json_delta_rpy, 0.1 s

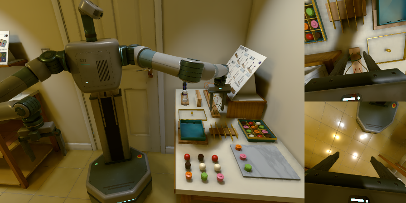R 465 -237 78, 0 0 -100, 0 100 0, 128. L 256 727 63, 0 0 -100, -31 -95 0, 62. Base. Camera 1152 160 635, -88 14 -45, 18 98 -6

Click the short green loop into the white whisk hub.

{"left": {"position": {"x": 0.0, "y": 1.0, "z": 0.0}, "grip": 0.17}}
